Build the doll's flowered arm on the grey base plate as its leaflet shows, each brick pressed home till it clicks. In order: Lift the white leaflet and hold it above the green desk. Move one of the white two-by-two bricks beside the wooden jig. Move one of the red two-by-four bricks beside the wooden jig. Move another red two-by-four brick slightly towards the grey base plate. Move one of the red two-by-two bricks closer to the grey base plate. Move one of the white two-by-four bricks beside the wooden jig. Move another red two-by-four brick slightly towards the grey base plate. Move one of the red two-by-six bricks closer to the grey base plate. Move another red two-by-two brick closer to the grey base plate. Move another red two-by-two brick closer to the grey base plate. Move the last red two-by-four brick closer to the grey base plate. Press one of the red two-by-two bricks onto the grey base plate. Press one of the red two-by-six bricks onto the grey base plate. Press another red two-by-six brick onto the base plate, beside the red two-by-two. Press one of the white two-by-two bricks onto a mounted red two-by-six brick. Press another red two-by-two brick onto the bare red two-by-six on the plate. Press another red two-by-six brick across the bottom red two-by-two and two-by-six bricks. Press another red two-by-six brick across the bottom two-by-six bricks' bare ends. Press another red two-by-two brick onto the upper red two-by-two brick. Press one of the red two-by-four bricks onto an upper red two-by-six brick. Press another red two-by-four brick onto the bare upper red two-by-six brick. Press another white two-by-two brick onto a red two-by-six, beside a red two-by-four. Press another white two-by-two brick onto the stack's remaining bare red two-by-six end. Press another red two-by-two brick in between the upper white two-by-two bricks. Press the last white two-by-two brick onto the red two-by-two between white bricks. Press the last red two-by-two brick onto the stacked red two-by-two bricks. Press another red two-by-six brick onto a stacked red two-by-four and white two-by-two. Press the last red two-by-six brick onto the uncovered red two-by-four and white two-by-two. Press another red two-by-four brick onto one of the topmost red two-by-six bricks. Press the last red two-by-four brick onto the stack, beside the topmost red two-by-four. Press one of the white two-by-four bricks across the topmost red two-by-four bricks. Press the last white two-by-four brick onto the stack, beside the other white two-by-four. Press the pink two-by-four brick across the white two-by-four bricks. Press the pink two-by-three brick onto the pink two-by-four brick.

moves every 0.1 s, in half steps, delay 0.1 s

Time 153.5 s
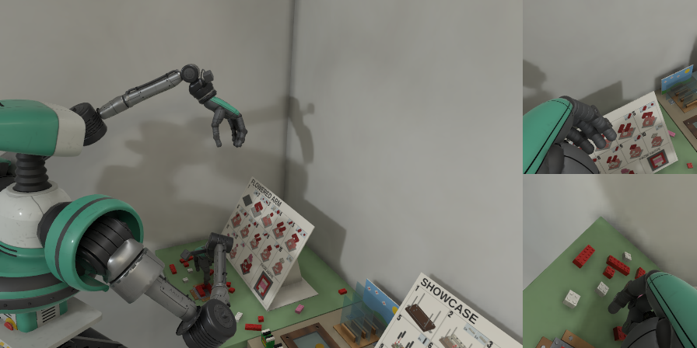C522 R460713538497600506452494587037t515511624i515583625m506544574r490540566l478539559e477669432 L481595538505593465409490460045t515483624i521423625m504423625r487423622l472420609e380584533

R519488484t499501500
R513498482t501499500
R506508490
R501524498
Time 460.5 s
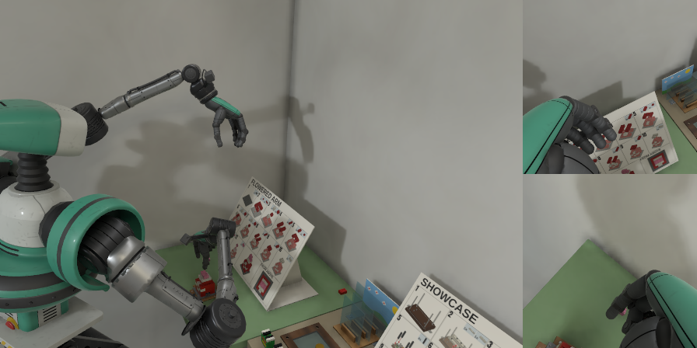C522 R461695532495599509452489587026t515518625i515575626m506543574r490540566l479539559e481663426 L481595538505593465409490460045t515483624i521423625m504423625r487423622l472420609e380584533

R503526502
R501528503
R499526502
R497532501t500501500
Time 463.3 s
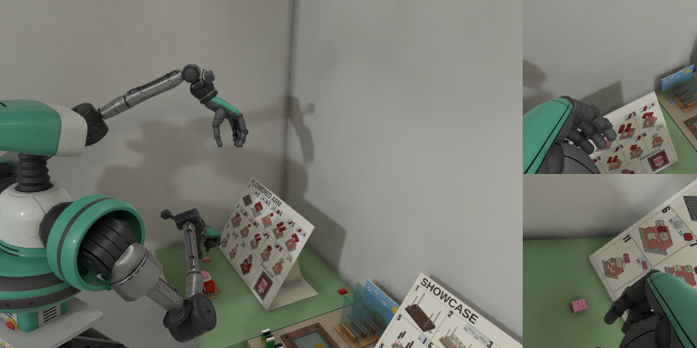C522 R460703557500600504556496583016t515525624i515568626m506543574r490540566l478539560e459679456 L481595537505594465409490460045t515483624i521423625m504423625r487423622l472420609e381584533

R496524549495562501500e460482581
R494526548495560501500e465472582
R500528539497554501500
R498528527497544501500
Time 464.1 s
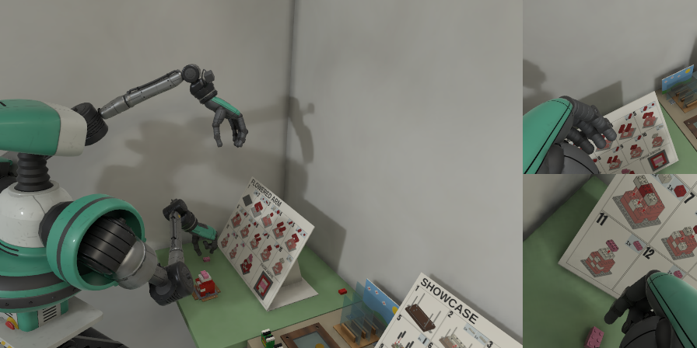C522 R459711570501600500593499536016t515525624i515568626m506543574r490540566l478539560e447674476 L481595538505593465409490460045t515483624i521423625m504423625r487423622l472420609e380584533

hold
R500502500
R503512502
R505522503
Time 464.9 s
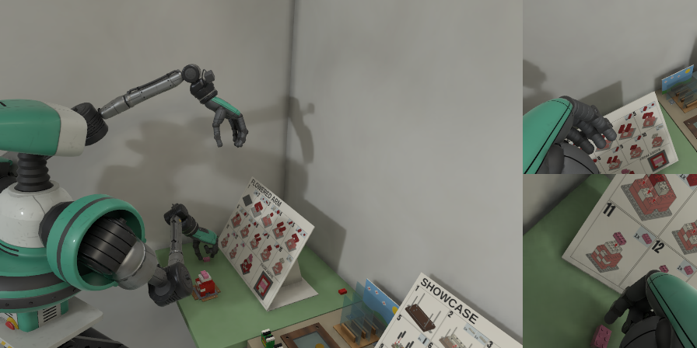C522 R460717570501600500593499536016t515525624i515568626m506543574r490540566l478539560e446675476 L481595537505594465409490460045t515483624i521423625m504423625r487423622l472420609e380584533

hold
Ri500501500
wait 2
Rt500505500i500495500
R500504500
Ri500494500
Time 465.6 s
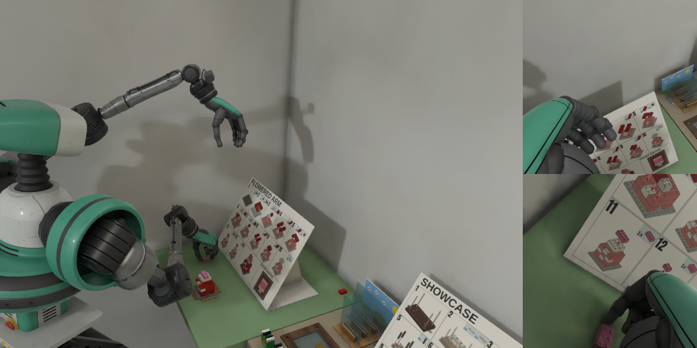C522 R460718570501600501593499536014t515527624i515567626m506543574r490540566l478539560e446675476 L481595537505594465409490460045t515483624i521423625m504423625r487423622l472420609e380584533

Rt500504500i501493500
Rt500499500i501495500
Rt500503499i501494498m500500499r500500499
Rt501508498i502490497m500500497r500500497l500500498
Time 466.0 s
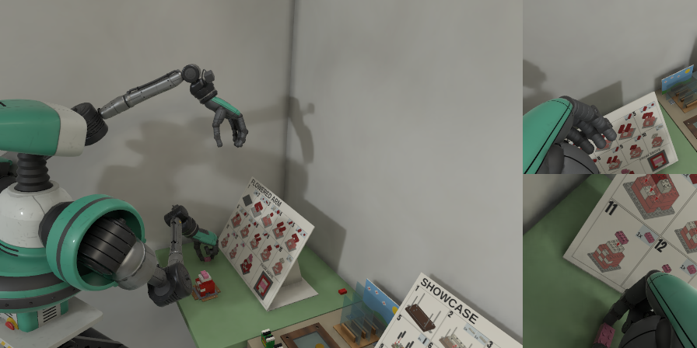C522 R460717570502600501593498536011t515528625i515565627m506543574r490540566l478539560e446675476 L481595537505594465409490460045t515483624i521423625m504423625r487423622l472420609e380584533

Rt501513497i502488496l501500497
Ri501490497m500500497r500500497
Ri501489497m500500497r500500497l501501497
Rm500500497r500500497
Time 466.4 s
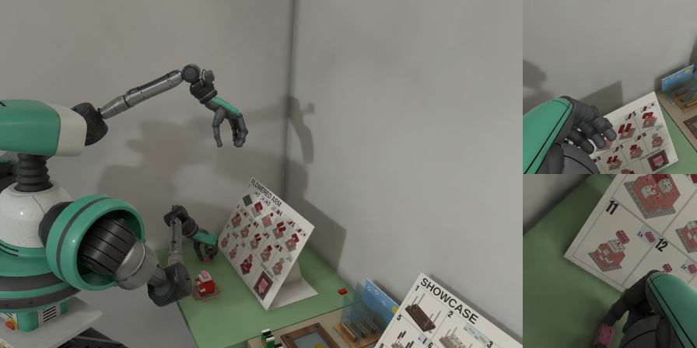C522 R460718571501600501593499536009t515530624i515563625m506544571r490540563l479539557e446675476 L481594537505594465409490460045t515483624i521423625m504423625r487423622l472420609e380584533

Rm500500497r500500497l500500498
Rm500500497r500500497l500500498
hold
Rt502511497m500500497r500501498l500501498
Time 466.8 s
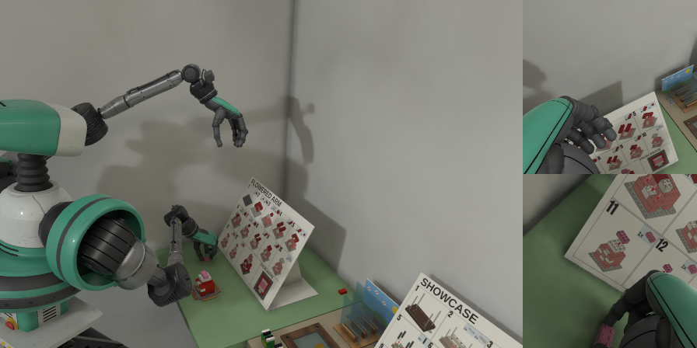C522 R460718571501600501593499536009t515530624i515563626m506544567r490540559l479540553e446675476 L481594537505594465409490460045t515483624i521423625m504423625r487423622l472420609e380584533

hold
Rm500500497r500501498l500501498
R499494497500498500500
R500476496500492500500
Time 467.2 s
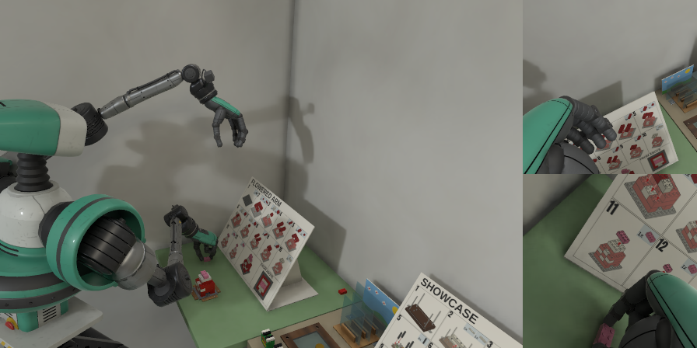C522 R460717570501600501593499537009t516530624i515564626m506544563r490541557l478541551e446675476 L481595537505593465409490460045t515483624i521423625m504423625r487423622l472420609e380584533

R502460489500478500500t501512497m500501499r499502499l500501499
R503454476500458500500
R503458460500446500500e559512437
R502464450500442500500
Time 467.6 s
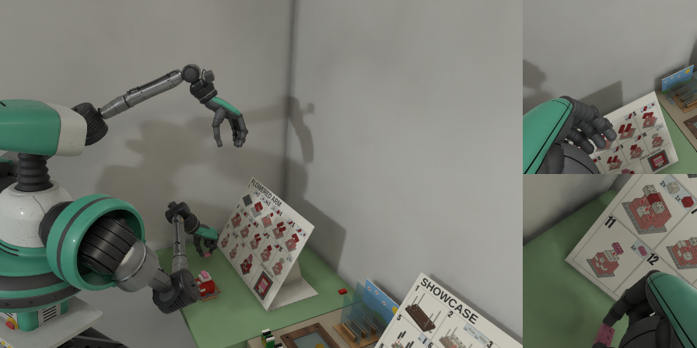C522 R460709566501600501580499560009t516530624i515564626m507545563r490543556l478542551e454677467 L481595538505593465409490460045t515483624i521423625m504423625r487423622l472420609e380584533

R502472445500440500500
R504478444500440500500
R505480442500442500500
R505482442502442501500
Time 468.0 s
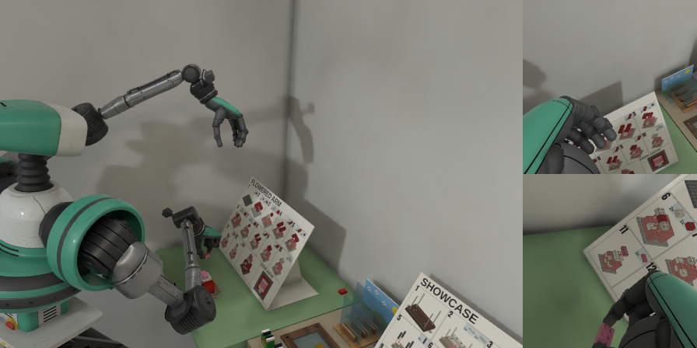C522 R461704554501600501548499588009t516530624i515564626m507545563r490543556l478542550e466677451 L481595537505593465409490460045t515483624i521423625m504423625r487423622l472420609e380584533

R505482442502442501500
R503482441500442500500
R503482441500442500500
R505482442499442502500
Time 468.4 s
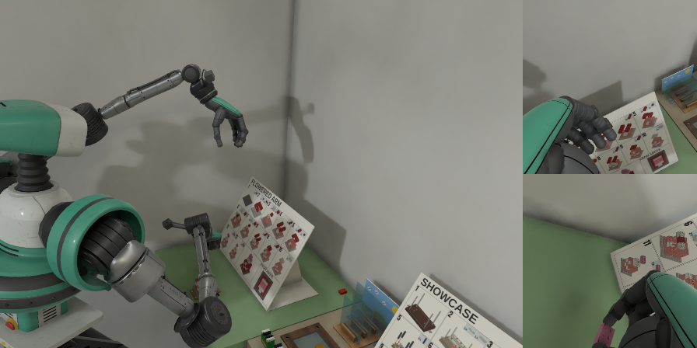C522 R461700542501600501507498600009t516530624i515564626m507545563r490543556l478542550e476671436 L481595537505593465409490460045t515483624i521423625m504423625r487423622l472420609e380584533

R505482442499440502500
R505484442500440500500
R505492449502446501500
R503504460501456503500
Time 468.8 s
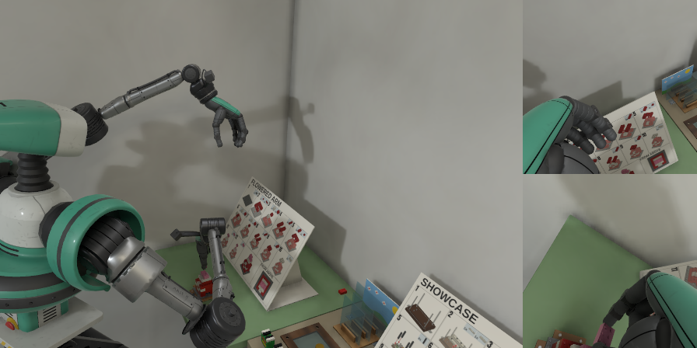C522 R462697530500600502465499594009t516530624i515564626m507545563r490543556l478542550e482662425 L481595537505593465409490460045t515483624i521423625m504423625r487423622l472420609e380584533

R502506473499470502500
R502504489
hold
R500500500
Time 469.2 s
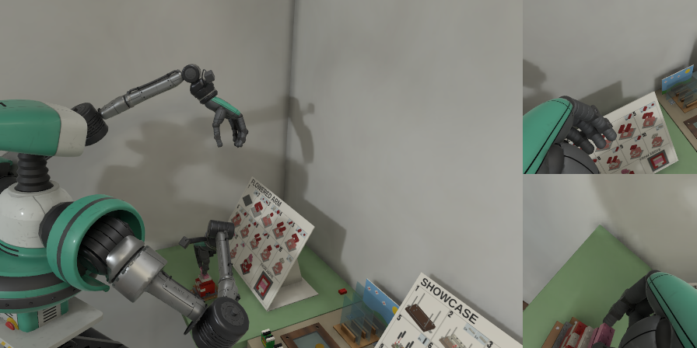C522 R462698527500600501453499588009t516530624i515564626m507545563r490543556l478542550e483660424 L481595537505593465409490460045t515483624i521423625m504423625r487423622l472420609e380584533

hold
R500502500
R501506503500496500500
R500508504
R501506503
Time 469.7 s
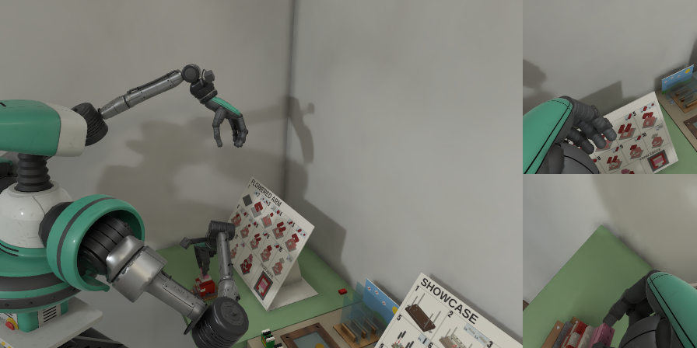C522 R462699527499600501451499587009t516530624i515564626m507545563r490543556l478542550e483661424 L481595537505594465409490460045t515483624i521423625m504423625r487423622l472420609e380584533

R500504500
R500504500
hold
R502504497
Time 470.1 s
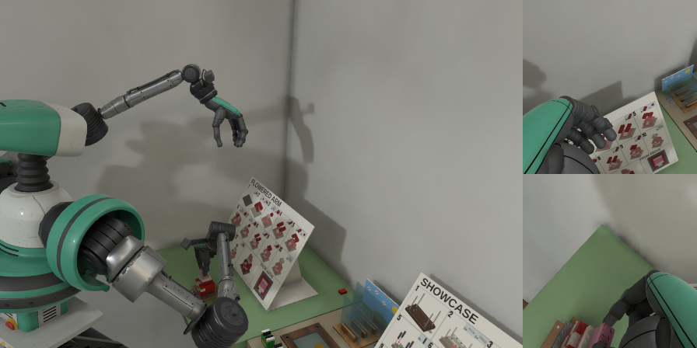C522 R462700527499600501451499587009t516530624i515564626m507545563r490543556l478542550e483661424 L481594537505594465409490460045t515483624i521423625m504423625r487423622l472420609e380584533

R503504495
R504502493
hold
hold
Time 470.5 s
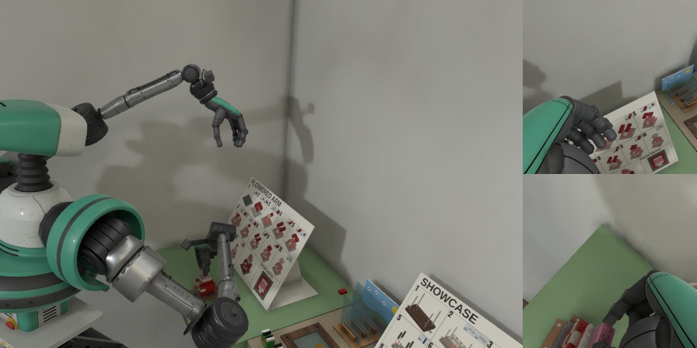C522 R463700526499600501451499587009t515530624i515564626m507545563r490543556l478542550e483661423 L481595538505593465409490460045t515483624i521423625m504423625r487423622l472420609e380584533

hold
R500502500t501505499i501494499
R498502503t501500500i500499500
Rt500499500i500501500
R500500500t500499500i500502500
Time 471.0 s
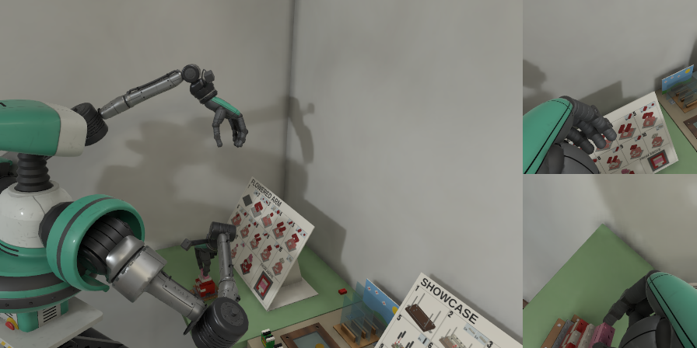C522 R462700527499600501451499587011t515529624i515565626m507545563r490543556l478542550e483661424 L481595537505594465409490460045t515483624i521423625m504423625r487423622l472420609e380584533

R500496500t500498500i500502500
R500490500t500497500i500503500
R500478500t500494500i500505500m500499504r500500503l500498503
R499470502t500496500i500504499m500499506r500499504l500499503
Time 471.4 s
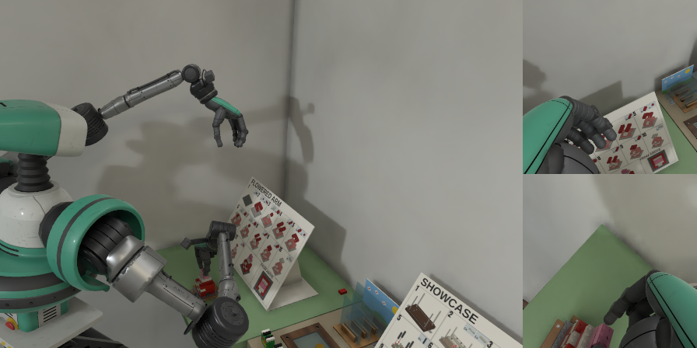C522 R463698526499600501452499587016t515526624i515569626m507544563r490543557l478542551e484660424 L481595537505593465409490460045t515483624i521423625m504423625r487423622l472420609e380584533

R492470516507500504500m500500507r500498507l501498506
R485476528512500507500t500499500m500500506l501499503
R488484528514500508500m500500505r500501503
R492490521510500506500m500500502r500500502l500500502
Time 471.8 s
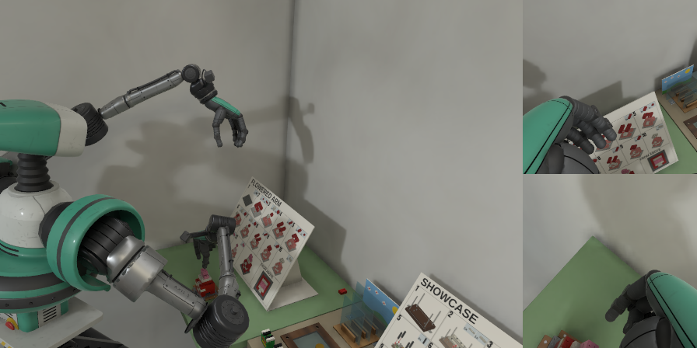C522 R460693531495600508452491587020t515523624i515571625m507544572r490541563l478540556e483661426 L481595537505594465409490460045t515483624i521423625m504423625r487423622l472420609e380584533

R497496510507500504500i500499500m500500502r500500502
hold
Rr500500501l501500502
Rr500499501
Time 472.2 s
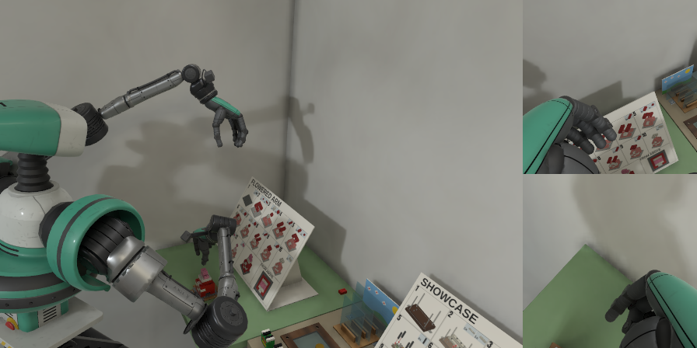C522 R460692533494599511452488587019t515523624i515571625m507544573r490541565l479540559e483662426 L481595537505594465409490460045t515483624i521423625m504423625r487423622l472420609e380584533

R498500499
R495510497m500500501
R494522494501500498500
R494528494
R497526498
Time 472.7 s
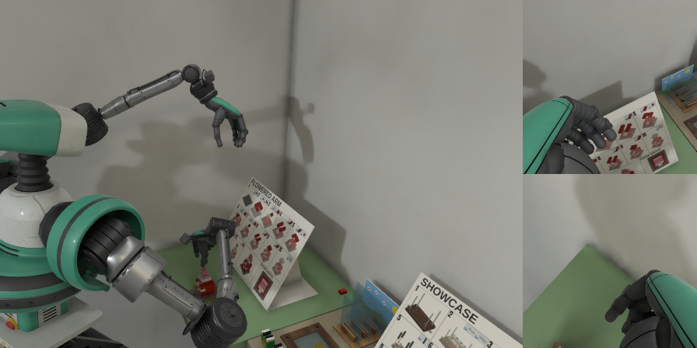C522 R459695532494599511452488587019t515523624i515571625m507543574r490540566l479540559e482663425 L481595537505593465409490460045t515483624i521423625m504423625r487423622l472420609e380584533

R499526502
R499532502
R499532502
R501528503
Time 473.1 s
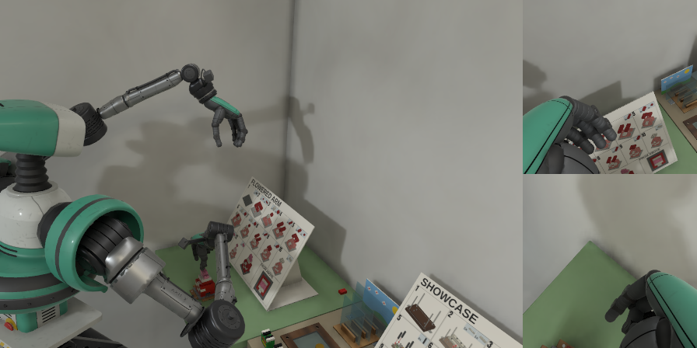C522 R459697532495599511452488587019t515524624i515571625m507543574r490540566l479540559e482663425 L480594536505594465409490460045t515483624i521423625m504423625r487423622l472420609e380584533

R501510503
R503492502
R509490505501500503500t500498501
R510496506
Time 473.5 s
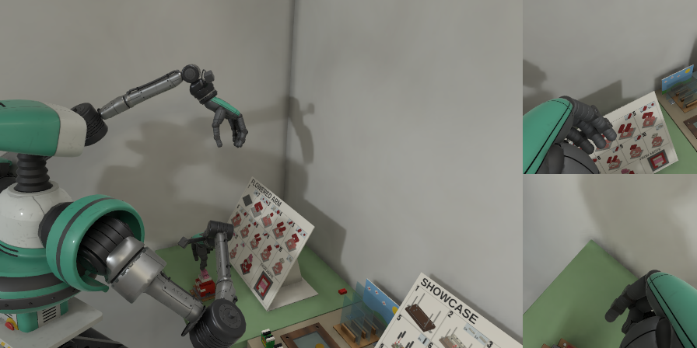C522 R459696532495599510452489587019t515523624i515571625m507543574r490540566l479540559e482663425 L481595538505593465409490460045t515483624i521423625m504423625r487423622l472420609e380584533

R504516505
R500532504
R499534502t500501500
R500530500
